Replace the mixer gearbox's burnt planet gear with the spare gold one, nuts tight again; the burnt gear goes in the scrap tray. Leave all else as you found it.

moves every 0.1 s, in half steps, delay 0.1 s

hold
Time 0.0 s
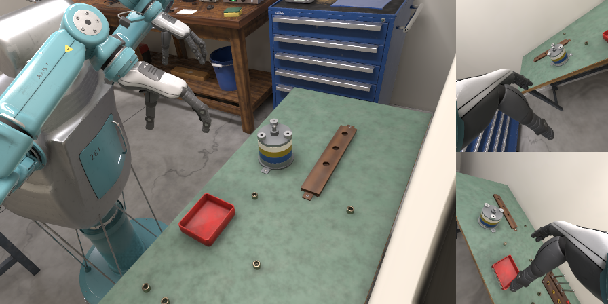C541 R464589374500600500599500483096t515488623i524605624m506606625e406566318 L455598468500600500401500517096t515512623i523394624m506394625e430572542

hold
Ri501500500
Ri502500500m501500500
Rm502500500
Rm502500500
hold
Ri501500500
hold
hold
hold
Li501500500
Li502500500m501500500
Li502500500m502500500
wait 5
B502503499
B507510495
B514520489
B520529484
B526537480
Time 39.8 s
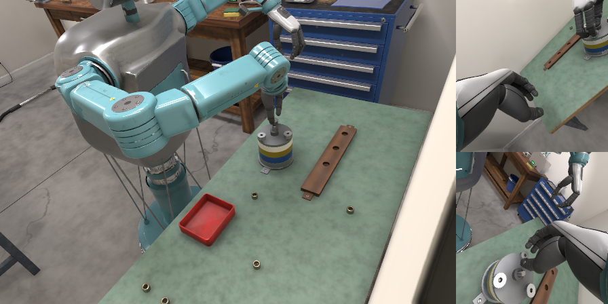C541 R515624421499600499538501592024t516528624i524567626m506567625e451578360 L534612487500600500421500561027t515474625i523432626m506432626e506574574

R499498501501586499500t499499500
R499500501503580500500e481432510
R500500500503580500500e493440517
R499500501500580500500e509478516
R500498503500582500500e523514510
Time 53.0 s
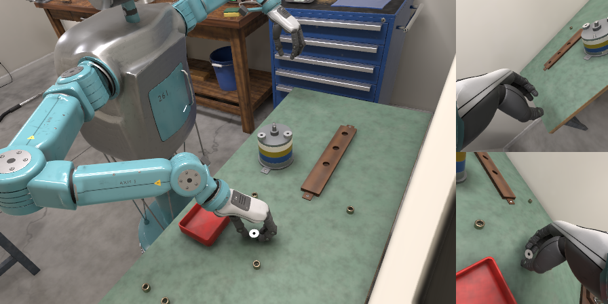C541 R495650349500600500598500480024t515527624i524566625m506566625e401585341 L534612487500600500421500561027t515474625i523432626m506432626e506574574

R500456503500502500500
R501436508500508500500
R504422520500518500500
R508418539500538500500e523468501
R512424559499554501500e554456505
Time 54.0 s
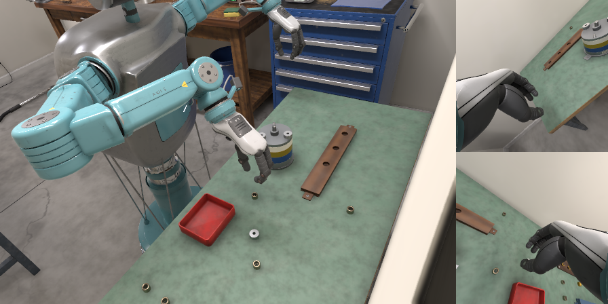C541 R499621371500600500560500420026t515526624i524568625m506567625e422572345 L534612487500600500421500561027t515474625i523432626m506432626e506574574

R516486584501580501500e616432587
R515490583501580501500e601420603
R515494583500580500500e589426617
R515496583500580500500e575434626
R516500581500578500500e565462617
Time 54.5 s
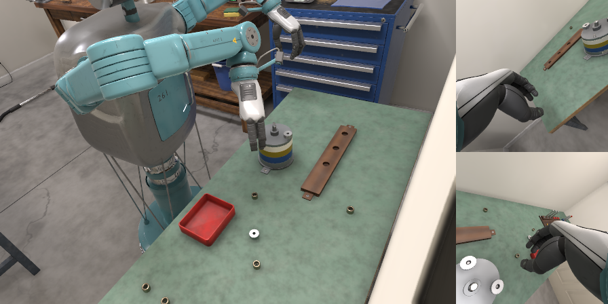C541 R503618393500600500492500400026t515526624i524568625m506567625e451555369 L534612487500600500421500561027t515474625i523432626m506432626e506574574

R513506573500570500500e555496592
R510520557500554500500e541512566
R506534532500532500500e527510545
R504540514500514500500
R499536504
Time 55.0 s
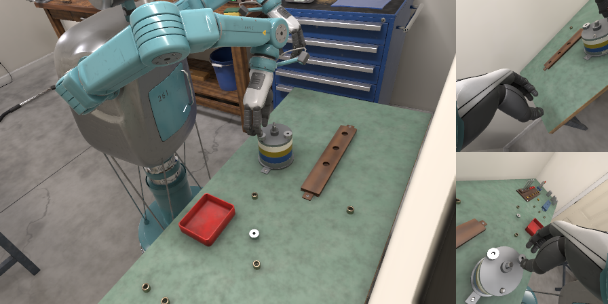C541 R506623408500600499446499416026t515526624i524568625m506567625e464552391 L534612487500600500421500561027t515474625i523432626m506432626e506574574

R500528500
R500518500
R500508500t500504500i500497500m500496500
Rt500505500i500496500m500495500
Rt500505500i500496500m500495500
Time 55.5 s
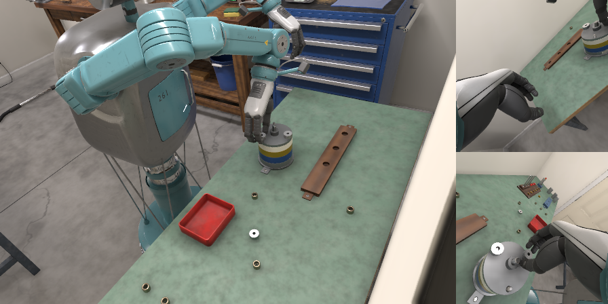C541 R506628408500600500446499416022t515528624i524566625m506565625e465555392 L534612487500600500421500561027t515474625i523432626m506432626e506574574

Rt500502500i500496500m500495500
Rt500499500i500496500m500495500
Ri500496500m501500500
Rt500504499i499500500m500499499
Rt501513497i499498499m500496498
Rt501517495i499495498m499492497
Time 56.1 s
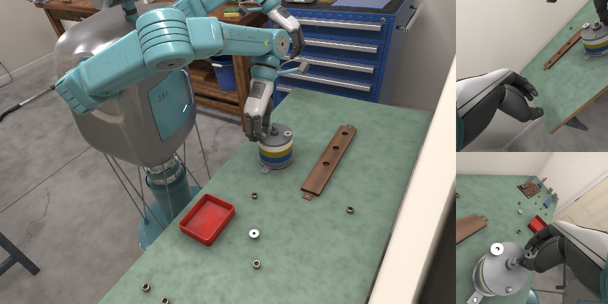C541 R506628408500600500446500416018t515529625i524561626m507561626e465555392 L534612487500600500421500561027t515474625i523432626m506432626e506574574

Rt501515496
Ri499494498
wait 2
R500500500500484500500
R500500500500468500500
R500500500500454500500
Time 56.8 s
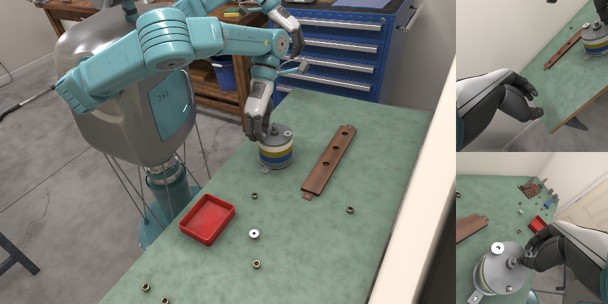C541 R506628408500600500449499414015t515531624i523561625m506560625e465554392 L534612487500600500421500561027t515474625i523432626m506432626e506574574

R500500500500446500500
R500500500500436500500e478476480
R500500500500426500500
R499500499500416500500e469494448
R499500499501408501500t500516495i499493498m500493497
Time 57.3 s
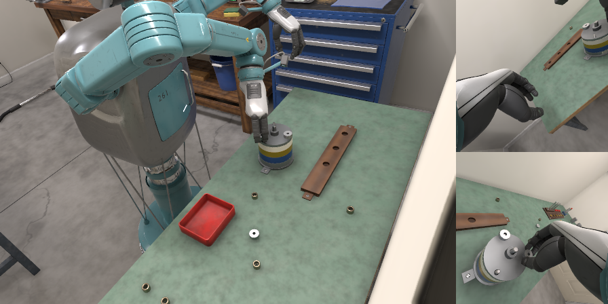C541 R506628408500600499500499400015t516531624i523562625m506560625e460550387 L534612487500600500421500561027t515474625i523432626m506432626e506574574

R500500500501402501500t500518494i499492497m500492496
R500500500500402500500t500520493i499491497m500491496
R499500499501402499500
R499500499501408499500e435510432
R499500499500442500500t501519494
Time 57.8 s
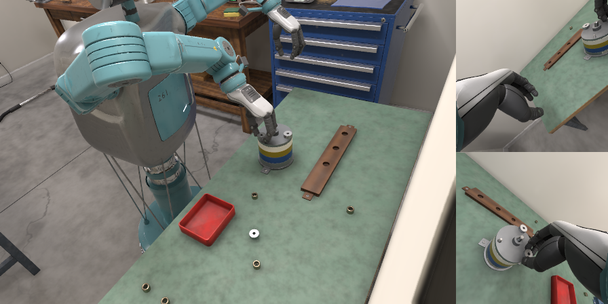C541 R506628408500600500577500436014t515532624i524562625m506560625e448551369 L534612487500600500421500561027t515474625i523432626m506432626e506574574

R500500500500478500500
hold
Rt500513496i499494498m500493497
R500500500
Rt500507498i499497499m500496499
R500498500t500501500i500499500m500499500
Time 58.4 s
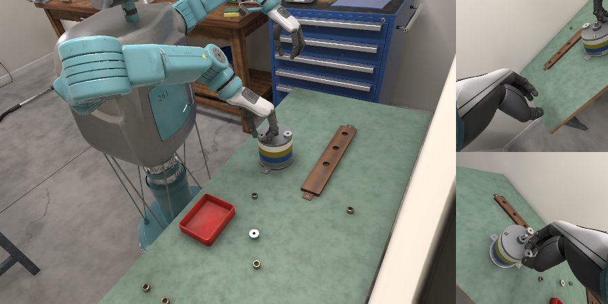C541 R505628408500600500591500458014t515532624i524562625m506560625e442552363 L534612487500600500421500561027t515474625i523432626m506432626e506574574

R500496500499526501500t500499500i500501500m500501500
R500498500500570500500t500499500i500501500
R501500501500604500500t500498500i500502500m500502500e568488577
R501500501500616500500t500498500i500503500m500503500
R501498501499618501500t500496500i500504500m500505500
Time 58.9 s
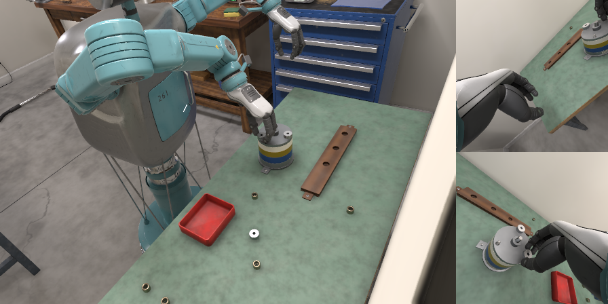C541 R506628408500600500556500417020t515529625i524564625m506563626e450550372 L534612487500600500421500561027t515474625i523432626m506432626e506574574

R500500500499618501500i500502500e555518568
R500502500500618500500t500507499i500495500m500494499
R501502501499616499500t500507499i500495500m500494499
R501504501499590501500t500506500i500495500m500494500
R500502500499546501500t500499500i500495500m501500500
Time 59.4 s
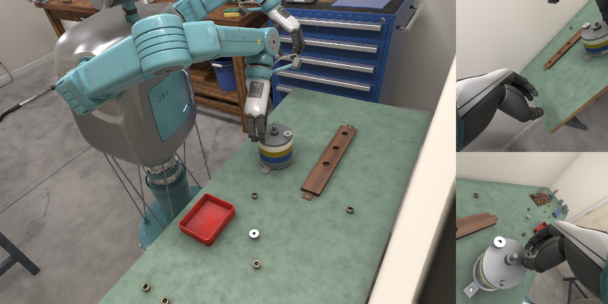C541 R506628408500600500456500410017t514531624i524563625m506562625e464556388 L534612487500600500421500561027t515474625i523432626m506432626e506574574

Rt501504499i499498500m500498499
Rt502510497i499497498m500495497
hold
R500500500500492500500i499497499e496490502
R501500499501452499500i499496499e485478490
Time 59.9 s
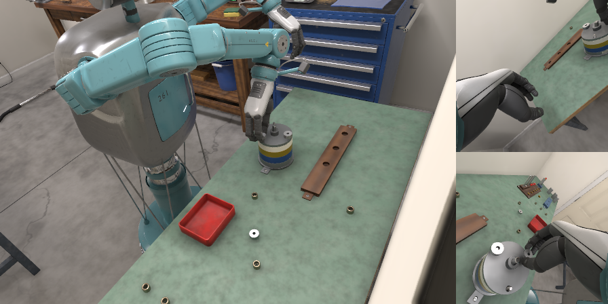C541 R506628408499600500446499416015t514531624i524562625m507561625e466558390 L534612487500600500421500561027t515474625i523432626m506432626e506574574

R500500497501410499500m499496499
R499500499500388500500t501510498m499495499
R500500500500382500500t501511497i499495499e456472450
R500500500500382500500t501513496m500495498
R499500499500384500500i499494498
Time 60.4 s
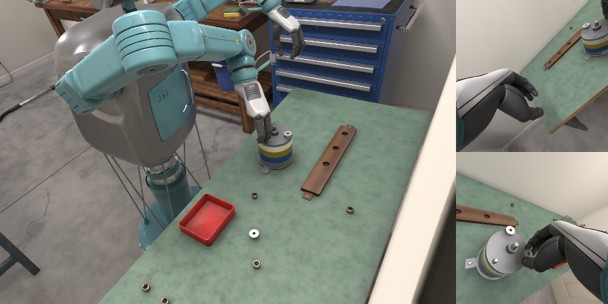C541 R506628408500600500529500404015t516531624i524562625m506560625e459551382 L534612487500600500421500561027t515474625i523432626m506432626e506574574

R501502499500384500500t500513496e430502416
R500500500500390500500t500509497i499495498m500496498
R500498500500430500500t500503499i500499500m500499500
R500498500500482500500t500499500i500501500m500501500
R501498501500544500500t500499500i500501500m500501500e529486534
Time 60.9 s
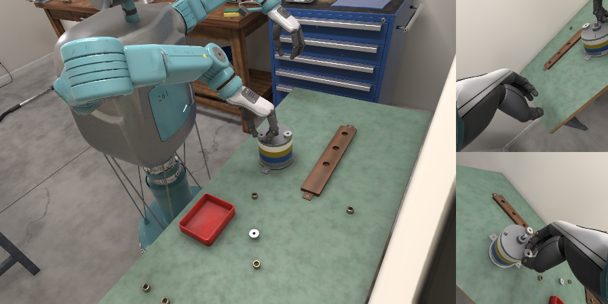C541 R505628408500600499590500457016t516531624i524563625m506561625e443552364 L534612486500600500421500561027t515474625i523432626m506432626e506574574

R501498501501590501500t500498500i500502500m500502500
R501498501500614500500t500498500i500502500m500502500e570490581
R500500500500620500500t500497500i500503500m500503500
R501500501499620499500e560512574
R501502501499618501500t499503500i500497500m500497500
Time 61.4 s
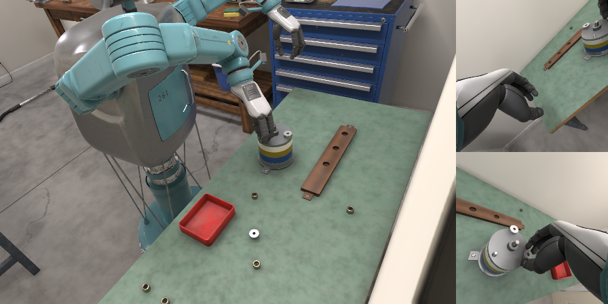C541 R506628408500600501527501404023t516528624i524566625m506565625e456551378 L534612487500600500421500561027t515474625i523432626m506432626e506574574

R500502500499616501500t499505500i500495500m500495500
R500504500500608500500i500495500m500495500e533530538
R500502500500568500500t500499500i500495500m500499500
R500500500500526500500t501499500i500495500
Rt502505499i499498499m500496498
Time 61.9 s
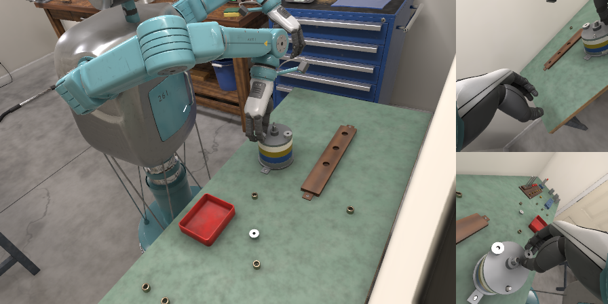C541 R506628408500600500446500416018t514529624i524561626m506562626e465557390 L534612487500600500421500561027t515474625i523432626m506432626e507574574

Rt501510498i499498499m500494498
Rm500496499
R500500500500474500500t501510497i499496498m500496498
R500502500500430500500
R500500500500396500500
R500500500500384500500e458466454
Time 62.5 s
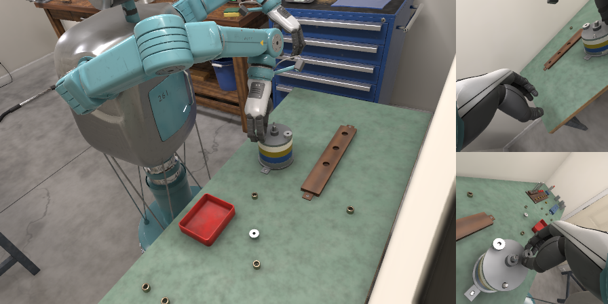C541 R506628408500600500466500406015t515531624i524561625m506560625e464555388 L534612487500600500421500561027t515474625i523432626m506432626e506574574

R499500499500382500500t500510497i499495498m500495498
R499500499500382500500t500512497i499494499m500494498
R499500499500384500500e434496420
R499500499501384499500
R500498500500408500500t500506498i500497499m500497499
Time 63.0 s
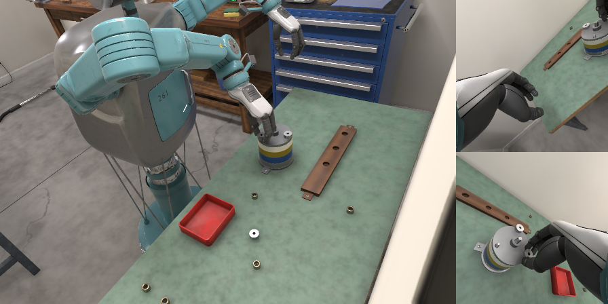C541 R506628408500600500566500425015t515531624i524562625m506560625e451550372 L534612487500600500421500561027t515474625i523432626m506432626e506574574

R500498500500454500500t500499500i500500499m500500499e465506467
R500498500500514500500i500501500m500501500
R501498501500570500500t499498500i499501500m500501500e547484552
R501498501500606500500t500498500i499502500m500502500
R501500501500618500500t500497500i500502500m500503500e572496585
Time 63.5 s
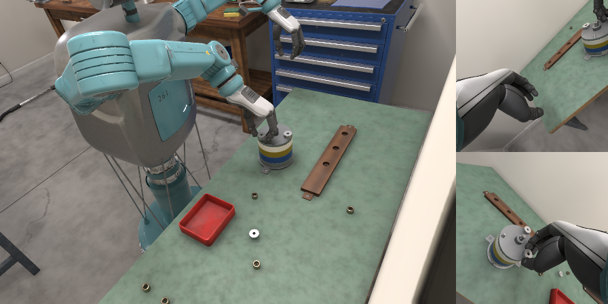C541 R506628408500600500579500439019t515530624i524564626m506562625e447551368 L534612487500600500421500561027t515474625i523432626m506432626e506574574

R500500500500620500500
R500500500499618501500t500499500i500501500m500503500
R500502500499618501500t500505500i500495500m500495500e547526558
R501504501500616500500m500495500
R501502501500590500500t500505500i500494500m500495500
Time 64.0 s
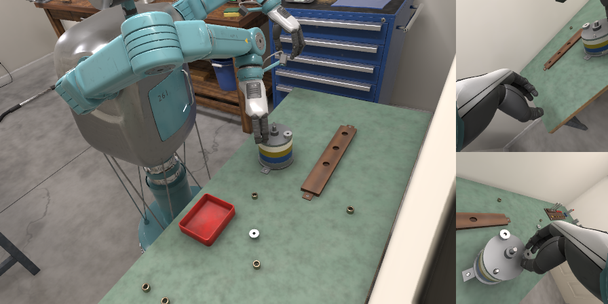C541 R506628408500600500484500401022t515528624i524565626m506565625e462554386 L534612487500600500421500561027t515474625i523432626m506432626e507574574

R500502500499546501500t500501500i500499500m500499500
Rt501505498i499497498m500496498
Rt502511497i499495498m500494497
Rt502513496i499493498m500493497
R500500500501492499500
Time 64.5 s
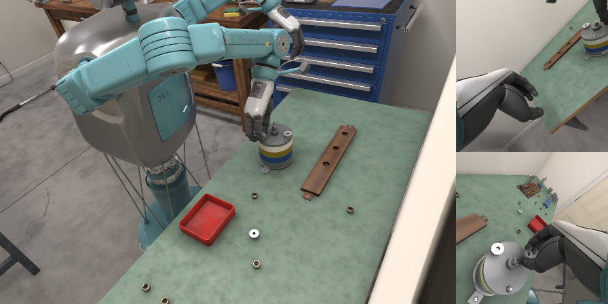C541 R506628408499600500446499416016t515531624i524561625m507561625e466558390 L534612487500600500421500561027t515474625i523432626m506432626e507574574

R500500500501452499500
R500500500500410500500e473470473
R500498500500388500500
R500500500500382500500
R500500500500382500500e447478437
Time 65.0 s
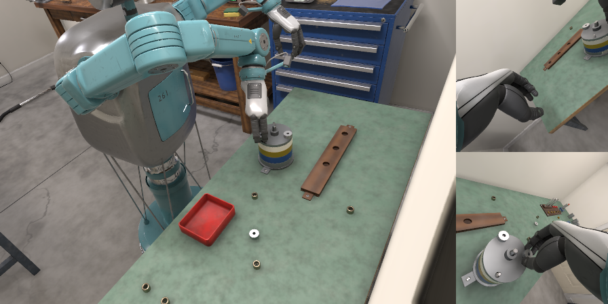C541 R506628408500600500497500400015t515531624i524561626m507561625e461553385 L534612487500600500421500561027t515474625i523432626m506432626e506574574

R499498499500384500500
R499500499500384500500e429500418
R499500499500390500500t501509497i499495498m499496498
R499498499500430500500t500503499i500498499m500499499
R500496500500482500500t500499500i500501500m500501500
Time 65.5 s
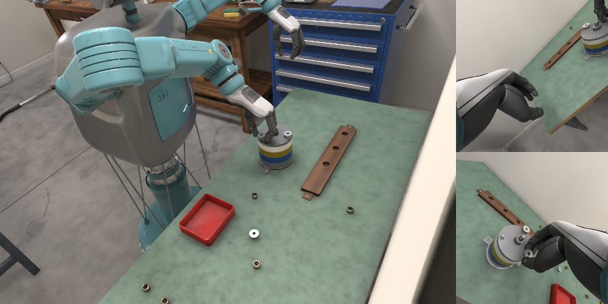C541 R506628408500600500585500448015t516532624i524561626m507561625e445552366 L534612487500600500421500561027t515474625i523432626m506432626e506574574

R501496501501544501500t499498500e529486534
R501498501501592501500t499498500i499501500m500502500
R501500501500614500500t500498500i500502500m500502500e571490582
R501502501500618500500t500497500i500503500m500503500
R500500500497618500500t500498500i500504500m500504500
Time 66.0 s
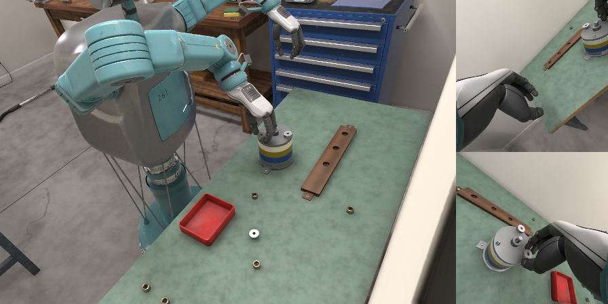C541 R506628408500600501556501417020t516529624i524564626m507564625e452550374 L534612487500600500421500561027t515474625i523432626m506432626e506574574

R500500500499618501500t499502501i499496500m500497500e551520564
R501502501500618500500t500504501i499494500m500495500
R501502501500608500500t500505500i500493500
R500502500499568501500t500506500m500499500
R500502500499526501500t500504499i500497499m500498499
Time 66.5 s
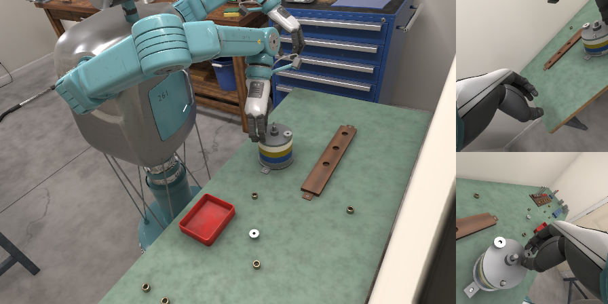C541 R506628408500600500456500410017t515530625i524562626m507563626e465556389 L534612487500600500421500561027t515474625i523432626m506432626e506574574

Rt501509497i499496498m499495498
Rt502513496i498493497m499493497
Rt502514496
R497500500501474499500
R497500500501430499500e481474483
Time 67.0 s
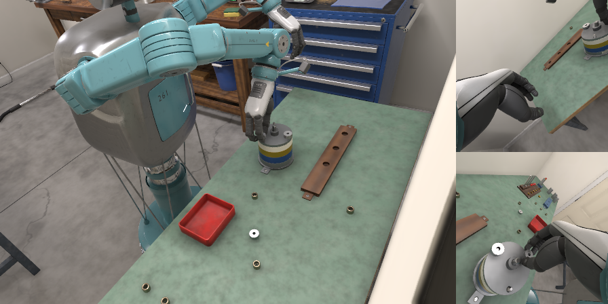C541 R506628408499600500446499416015t515531624i524560625m506561625e466558390 L534612487500600500421500561027t515474625i523432626m506432626e506574574

R497500500500396500500
R499500499500384500500
R499500499500382500500e450476439
R499500499500380500500
R499500499500380500500e432494420
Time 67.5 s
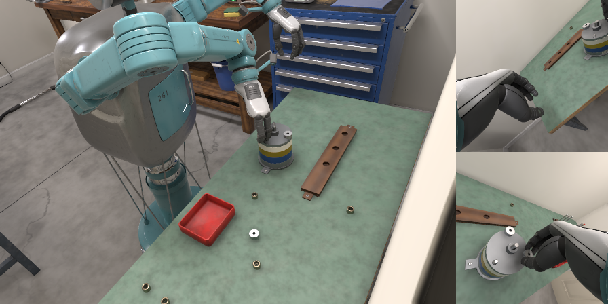C541 R506628408500600500528500404015t516531625i524561625m506561625e457551380 L534612487500600500421500561027t515474625i523432626m506432626e506574574

R499500499500382500500
R499498499500408500500t499507498i499496499m500497499e435510432
R499498499500452500500t500499500i500499500m500499500
R500498500500512500500i500501500m500501500
R500498500500570500500t500498500i500501500m500502500e545486548
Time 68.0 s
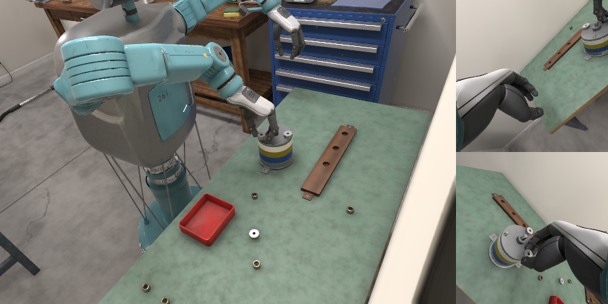C541 R506628408500600500591500458016t517531625i524562626m506561625e443552363 L534612486500600500421500561027t515474625i523432626m506432626e506574574

R500498500500604500500t500498500i500502500m500502500
R501500501500616500500t500497500i500502500m500503500e570496584
R501500501500618500500t500497500i500503500m500503500
R501500501499618499500m500503500
R500502500499618499500t499507500i500493500m501495500e547528555
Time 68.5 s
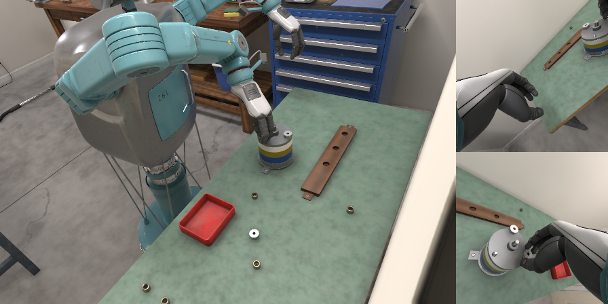C541 R506627408500600500527501404023t516527625i524565626m506565625e457551380 L534612487500600500421500561027t515474625i523432626m506432626e506574574

R500504500500616500500t499507500i500493500m501495500
R500502500500590500500t499506500i500492499m500495500
R501502499499546501500t500503499i499496499m500499500
R500502500t501508497i498495498m499497498
R500502500500500500500t503513496i498493497m500495497
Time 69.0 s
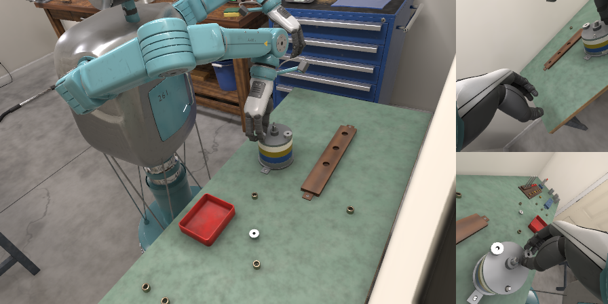C541 R506628408500600500446500416016t514530625i525561626m507562626e466558389 L534612487500600500421500561027t515474625i523432626m506432626e506574574

Rt503516495i498492497m500494497
R500500500500492500500t503515496i498491497
R500500500500452500500e487480491
R500500500501408499500
R499500499501388499500
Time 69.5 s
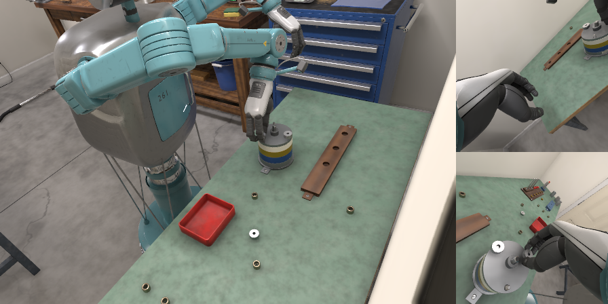C541 R506628408499600500458500409014t515531624i524561626m507561625e465556389 L534612487500600500421500561027t515474625i523432626m506432626e506574574

R500500500500384500500e456472450
R500500500500382500500
R500500500500382500500
R499500499500384500500e430502419
R499500499500392500500t501511497i499493498m500496499
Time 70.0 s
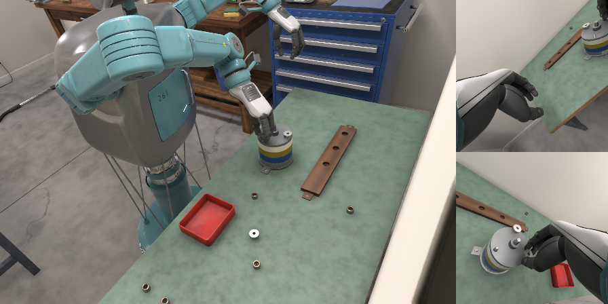C541 R506628408500600500558500418014t516531624i524561626m507561625e452551374 L534612487500600500421500561027t515474625i523432626m506432626e506574574

R499498501500430500500t500504499i500498499m500499499
R500498500500480500500t500499500i499500500m500501500
R501498501500544500500t500498500i499501500e530486535
R501498501500592500500t500498500i500501500m500501500
R501498501500614500500t500498500i500502500m500502500e571490582
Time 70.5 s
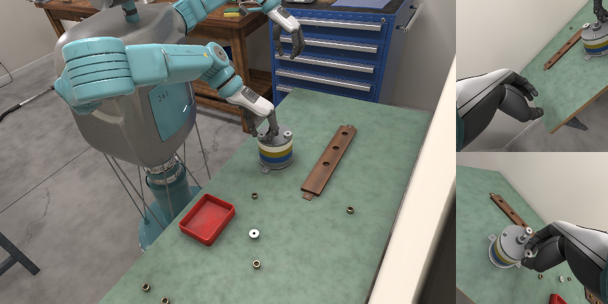C541 R506628408500600500585500447018t516530625i524563626m507562625e445552366 L534612486500600500421500561027t515474625i523432626m506432626e506574574

R500500500500618500500t500496500i500505500m500505500
R500500500499618501500t500497500e560512574
R500502500499618501500t500505500i500494499m500497500
R501502501500618500500
R500504500500608500500t500506499i500493499
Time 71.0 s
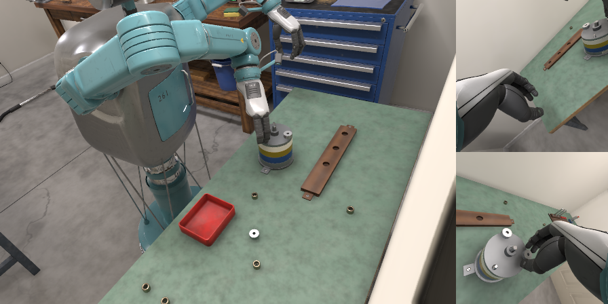C541 R506627408500600500495500400024t516527625i524566626m507566625e461553385 L534612487500600500421500561027t515474625i523432626m506432626e507574574

R500502500500568500500t500501500i500499500m500495500e520518523
R500502500499526501500t501505499i499498500m500499500
Rt501510497i499496498m499497498
Rt502511497i499495498
Rt501512497i499494498m500496498
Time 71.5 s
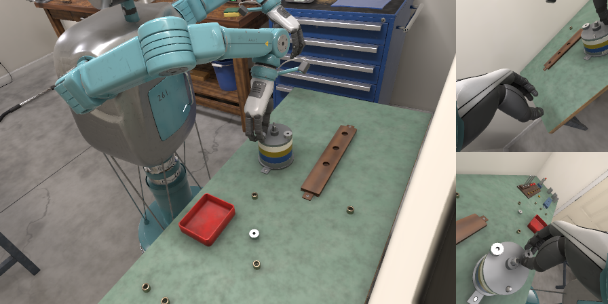C541 R506628408499600500446500416016t515531625i524561626m507562625e466557390 L534612487500600500421500561027t515474625i523432626m506432626e506574574

R499500499501474499500
R499500499501430499500t502513496i499493498m500495498
R499500499500396500500
R499500499500384500500t501512496e459468456
R499500499500382500500t501513496i498493498
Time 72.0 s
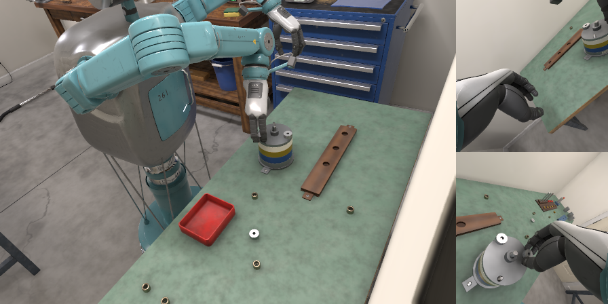C541 R506628408500600500486500401015t516532624i524561625m506561624e462554385 L534612487500600500421500561027t515474625i523432626m506432626e506574574

R499500499500382500500
R499500499500382500500e433496422
R499500499500384500500
R499498499500408500500t500507498i499496499m500498499
R499496499501454499500t500499500i500499500m500499500
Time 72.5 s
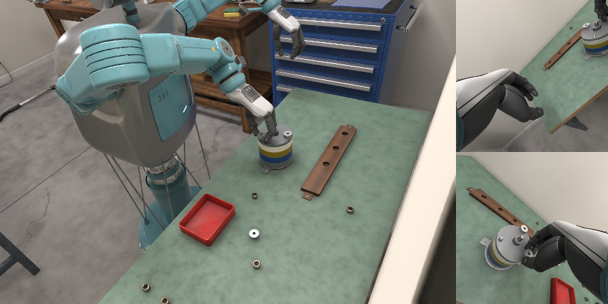C541 R506628408500600499580500440015t516532624i524562626m506561624e447551367 L534612487500600500421500561027t515474625i523432626m506432626e506574574

R500498500503514500500i500501500m500501500e505490510
R501498501501570501500t499498500m500501500
R501498501500606500500t500498500i500501500m500502500
R501500501500618500500t500497500i500502500m500503500e571498582
R501500499500618500500t500497500i500503500
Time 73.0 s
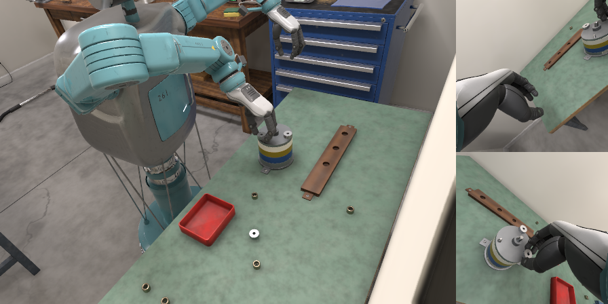C541 R505627408500600500565500424019t516530624i524564626m506564625e451551372 L534612487500600500421500561027t515474625i523432626m506432626e506574574

R500500500499618501500i500503500
R501502501499616501500t499505500i500493499m500496500e547526558
R501504501500616500500i500493499
R500502500499590499500t500505500i499493499m500496500
R500502500500546500500t501500500i499500500m500495500
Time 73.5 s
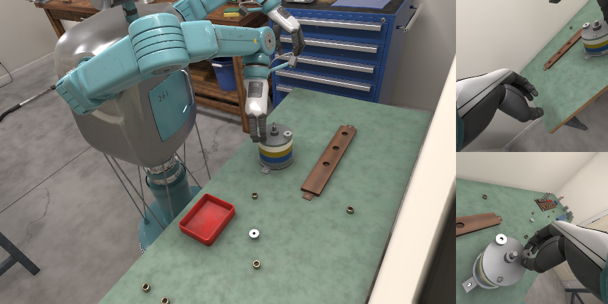C541 R506628408500600500464500407017t515530624i525562625m506563625e464556388 L534612487500600500421500561027t515474625i523432626m506432626e507574574

Rt501505498i499498499m500499499
R500502500500500500500t502510497i499495498m500497498
Rt501513497i499494498
R500500500t501509498i499495499
hold
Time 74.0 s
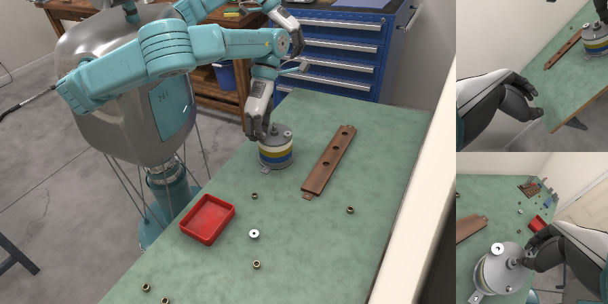C541 R506628408500600500446500416015t515531624i524561625m507562625e466558389 L534612487500600500421500561027t515474625i523432626m506432626e507574574

R500500500500474500500
R499500499500430500500e482476484
R499500499500396500500
R499500499500384500500
R499500499500382500500t500511497i499494498m500496499e450474442
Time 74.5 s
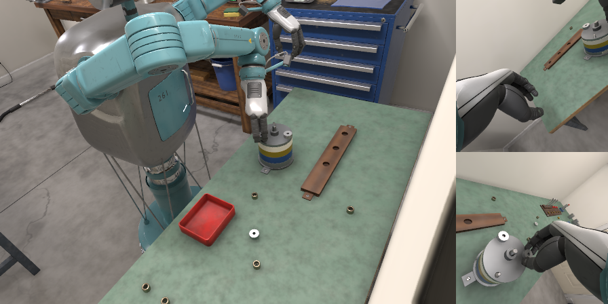C541 R506628408500600500497500400015t515531624i524561626m507561625e462554386 L534612487500600500421500561027t515474625i523432626m506432626e506574574

R499500499500384500500t500512497i499493498
R499500499500384500500t500513496
R499500499501382501500m499496498e424506417
R499498499500408500500t500506498i499496499m500498499
R500498500501454499500t500499500i500499500m501500500
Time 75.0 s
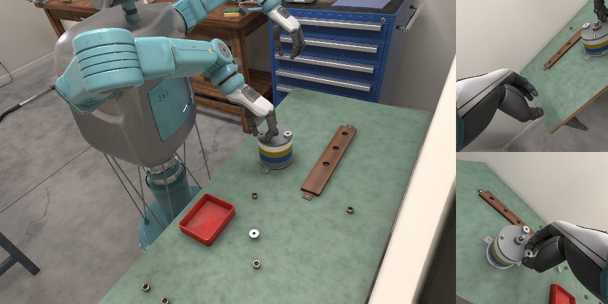C541 R505628408500600499585500448015t515532624i524562626m506562625e447551367 L534612487500600500421500561027t515474625i523432626m506432626e506574574

R500498500503514500500t500498500i500500499m500501500
R500498500501570501500t500498500i500501500m500501500
R501498501500606500500t500498500i499502500m500502500e570486578
R501500501500618500500t500497500i499502500m500503500
R503500500500618500500t500497500i500503500m500503500e563506577
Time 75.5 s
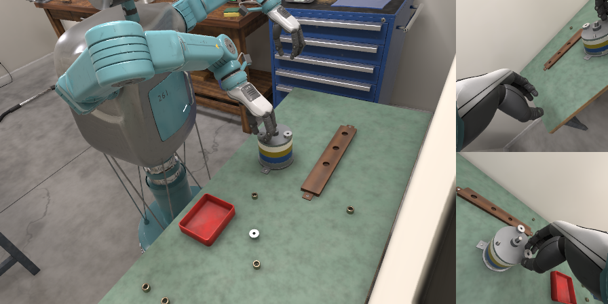C541 R506627408500600500556500417020t515529624i524564626m507564625e450551372 L534612487500600500421500561027t515474625i523432626m506432626e506574574

R501500499499618501500i500503500
R500500500499618501500t500505500i500494500m500495500
R501502501500616500500t500505500
R501504501499590499500t500505500i500493499m500495500e526524531
R500502500499546499500t500499500i500498499
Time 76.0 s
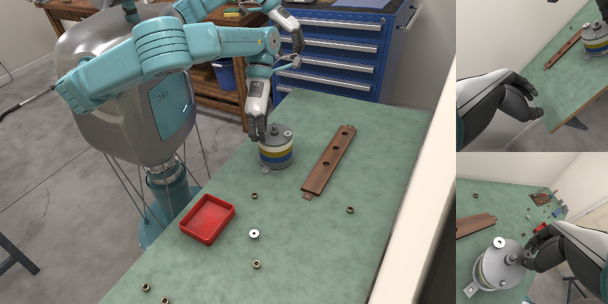C541 R506627408500600500456500410017t515530624i524562626m507562626e464556387 L534612487500600500421500561027t515474625i523432626m506432626e506574574

R500502500500512500500t501505499i499496499m499497499
Rt502510497i499494498m499495497
Rt502513496i498493498m499494497
R499500501500492500500t502513496
R500500500500452500500t502510497m500496498
